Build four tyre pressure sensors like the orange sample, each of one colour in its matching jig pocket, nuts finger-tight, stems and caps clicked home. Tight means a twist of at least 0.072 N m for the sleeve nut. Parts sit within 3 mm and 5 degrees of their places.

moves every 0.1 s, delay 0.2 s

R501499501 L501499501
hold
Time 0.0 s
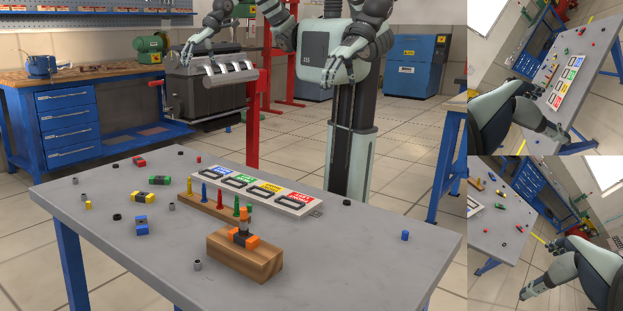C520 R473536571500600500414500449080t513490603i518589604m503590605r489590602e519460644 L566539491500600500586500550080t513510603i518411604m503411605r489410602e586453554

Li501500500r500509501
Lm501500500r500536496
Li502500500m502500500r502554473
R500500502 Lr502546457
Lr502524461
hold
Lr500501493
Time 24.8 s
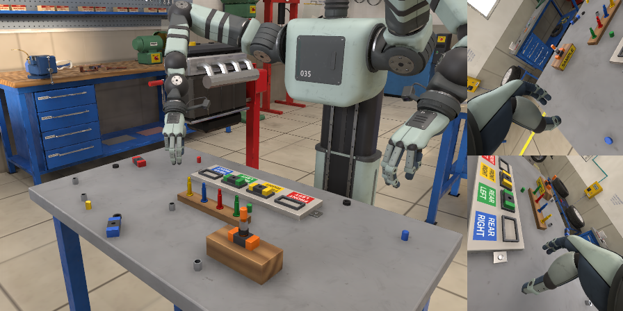C520 R462590499501600499499499400071t513497605i520581606m505581605r492534556e460498578 L572565401500600501584499554033t513484604i520438605m505437605r491466555e582465447

R466499523501482501500
R466499522500481500500
R467499522500481500500
R467499522500481501500
R470502521500482501500
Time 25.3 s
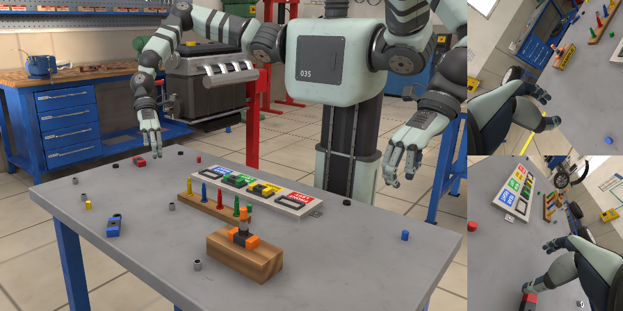C520 R443589510501600499533499405071t513497605i520581606m505581605r492534556e461498582 L572565401500600501584499554033t513484604i520438605m505437605r491466555e582465447

R474506518501484500500
R483511512501490500500
R493514505
R499510502
hold
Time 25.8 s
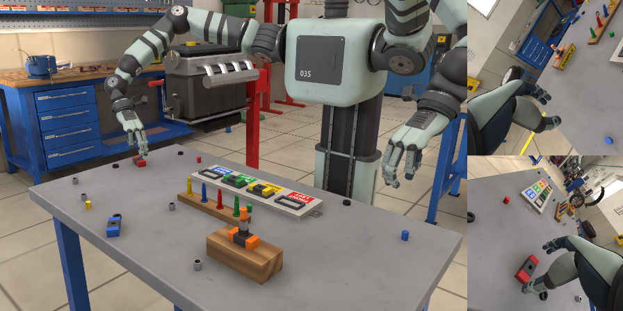C520 R430593519501600500556500417071t513497605i520581606m505581605r492534556e459500573 L572565401500600501584499554033t513484604i520438605m505437605r491466555e582465447

hold
hold
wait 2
R502499500
hold
R502499500
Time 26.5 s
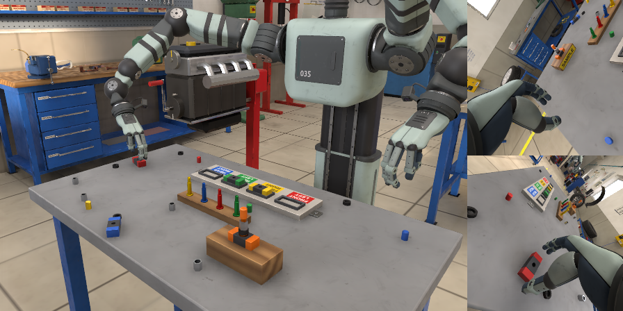C520 R430595519501600500555500417071t513497605i520581606m505581605r492534556e458502572 L572565401500600501584499554033t513484604i520438605m505437605r491466555e582465447

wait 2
R502504500500501500500t500502500i500497500m500497500
R502509500t500505500i500494500m500493500
R502510501t500509500i500491500m500490500
R502508501t500510500i500491500m500495500
Ri500496500m500495500
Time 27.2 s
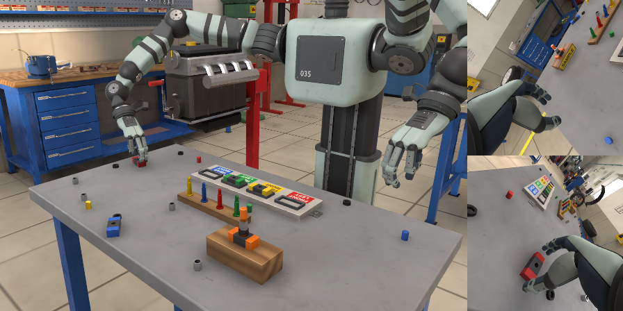C520 R430598519501600500555500416061t513502605i520575606m505575605r492534556e458504572 L572565401500600501584499554033t513484604i520438605m505437605r491466555e582465447

Rt500502500i500497500m500497500
R501499500t500499500i500499500m500499500
Rt500504500i500497500m500498500r500500499
Rt500509499i500496499m500496499r500500497
R501498500t500511499i500495500m500495499
R503491499t501511499i499494500m500493499
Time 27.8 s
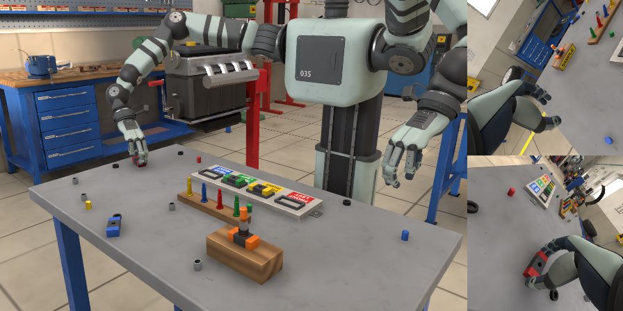C520 R430599519501600500555500416052t513506605i520571606m505571605r492534555e457505571 L572565401500600501584499554033t513484604i520438605m505437605r491466555e582465447

R506483497t501512499i499493500m500493499r500500498
R518481489500499501500r500500498e503488504
R532484479500498501500r500500498
R542489471500497500500r500500498
R545493469501496500500
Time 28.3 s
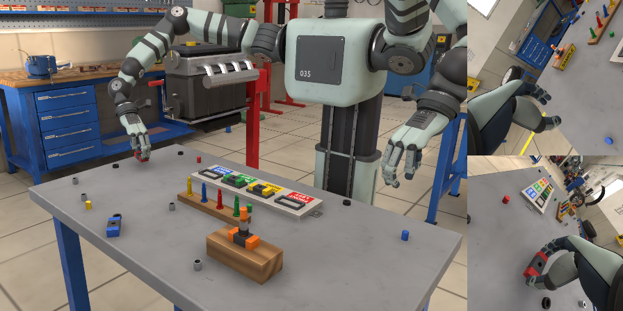C520 R437593514500600500556500417049t513508605i520570606m505570605r492534551e459500573 L572565401500600501584499554033t513484604i520438605m505437605r491466555e582464447

R546496468500496500500r500501498
R546496468500497500500
R547496468500497500500
R547496468500497500500r500501498
R547497469500497500500e500499474
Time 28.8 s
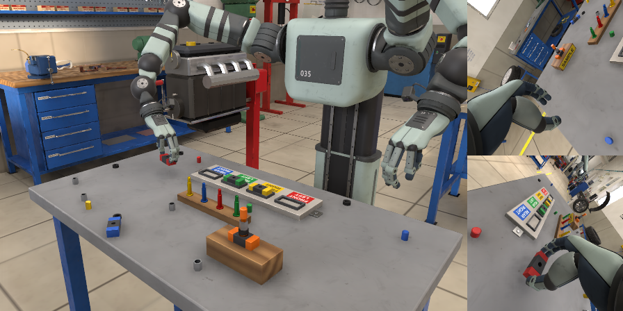C520 R460591497500600501561501420049t513508605i520570606m505570605r492535549e459495565 L572565401500600501584499554033t513484604i520438605m505437605r491466555e582465447

R546496469499497500500
R546496468499497500500
R546496468500497500500
R547496468500496500500
R546497468500496500500
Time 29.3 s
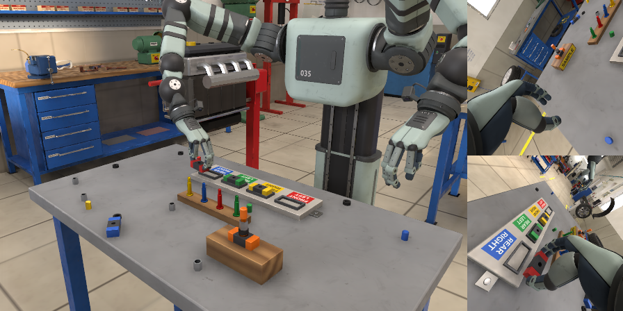C520 R484589480500600501565501424049t513508605i520570606m505570605r492536547e461493550 L572565401500600501584499554033t513484604i520438605m505437605r491466555e582464447

R546496468499497500500
R546496469499497500500e514504462
R546496469500497500500e516505462
R545497469500497500500
R545496468499497500500
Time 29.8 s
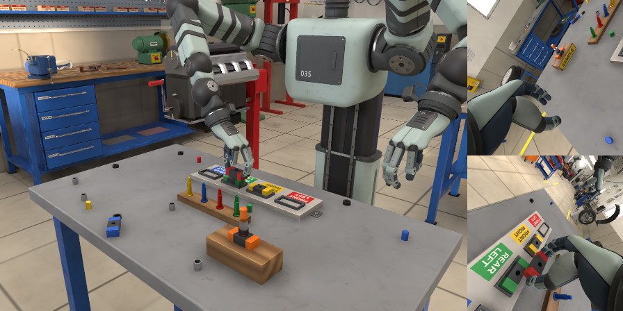C520 R508588464500600501569501428049t513508605i520570606m505570605r492536547e468493530 L572565401500600501584499554033t513484604i520438605m505437605r491466555e582465447

R546497469499497499500
R544500470500497500500
R540505473500497500500
R526511483
R511516494
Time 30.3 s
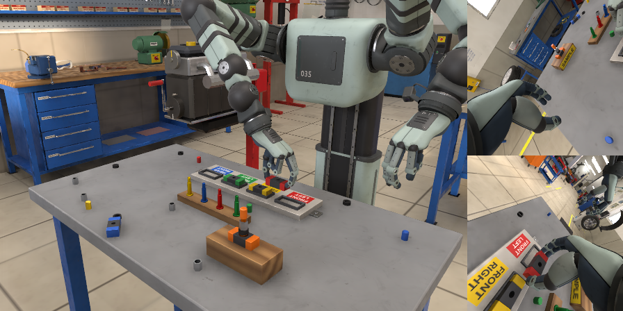C520 R529587448500600501573501432049t513508605i520570606m505570605r492536547e479495514 L572565401500600501584499554033t513484604i520438605m505437605r491466555e582465447

R501511500
R499504501
hold
hold
hold
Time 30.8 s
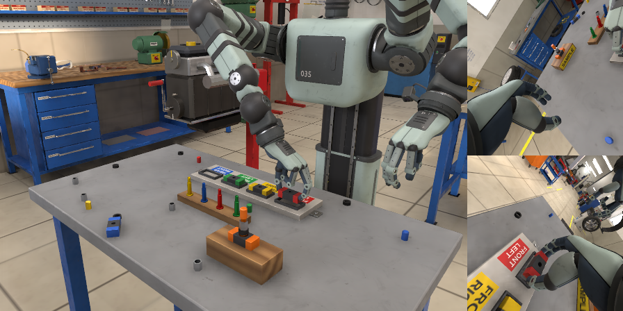C520 R533592445500600501573500432049t513508605i520570606m505570605r492536547e484499507 L572565401500600501584499554033t513484604i520438605m505437605r491466555e582465447

hold
R499499503
R498499503
hold
hold
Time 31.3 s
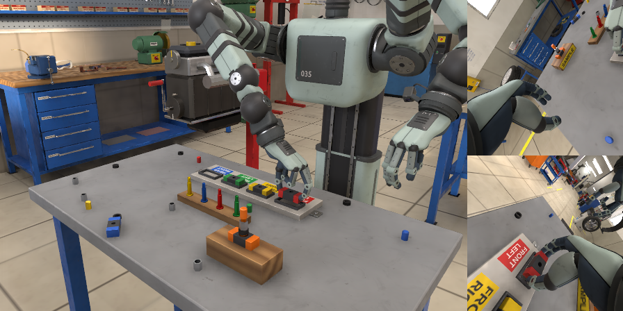C520 R533592445500600501574500432049t513508605i520570606m505570605r492536547e484499507 L572565401500600501584499554033t513484604i520438605m505437605r491466555e582465447

hold
R500501501500500499500
R499502500499500498500
R499503501
R499503501500500499500
R500503501
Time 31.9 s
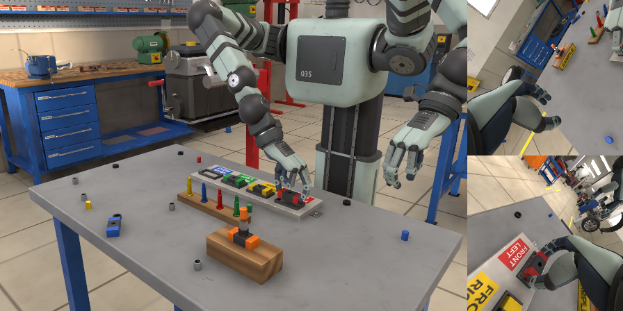C520 R533593445502600500573498432049t513508605i520570606m505570605r492536547e483500507 L572565401500600501584499554033t513484604i520438605m505437605r491466555e582465447

R500503501
R500503501
R500503501
R500502502t499512499i500493499r500501500
R500502502
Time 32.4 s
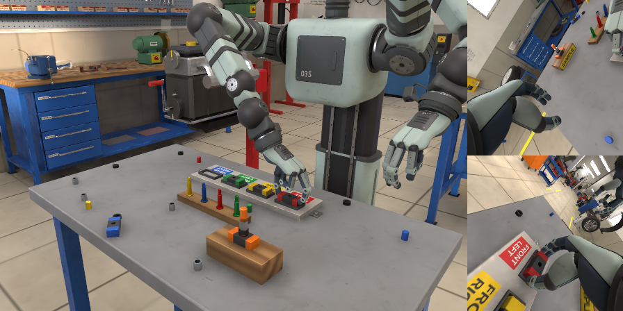C520 R533595445503600500574498432049t513508605i520570606m505570605r492536547e483502507 L572565401500600501584499554033t513484604i520438605m505437605r491466555e582465447

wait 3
R500499501t500506500i500497500m500497500
Rt501500500i500500501m500499500
Rt500499500i500501500m500501500
hold
Rt500499500i500501500m500501500
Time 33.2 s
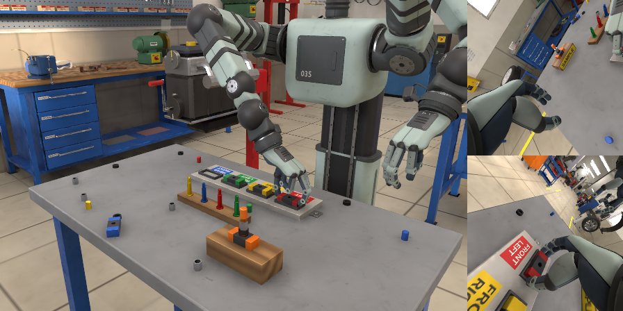C520 R533596445503600500573498432050t512507604i520570605m506570605r492536547e483502507 L572565401500600501584499554033t513484604i520438605m505437605r491466555e582465447

Ri500502500m500502500
Rt500496500i500504500m500504500
R500498502
R500491502t500498500i500503500m500503500r500499502
R499483501r500498505
R494474500r500498505e496486508
R489469500500501500500r500498505e494483512
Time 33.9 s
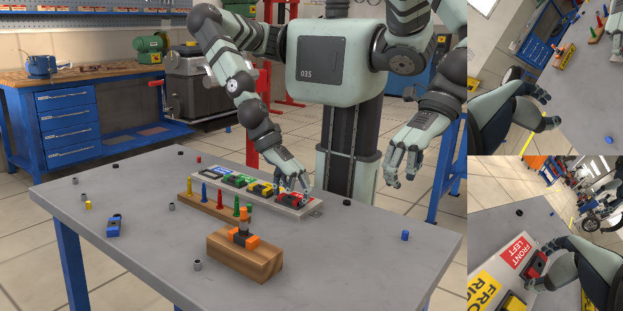C520 R533594445503600501574498432060t512502604i520575605m506575605r492536548e483500507 L572565401500600501584499554033t513484604i520438605m505437605r491466555e582465447

R485474499500506500500r500499504e493487512
R483483498500513499500
R480491497500517498500r500500502
R478494496500519498500
R475498496501519499500
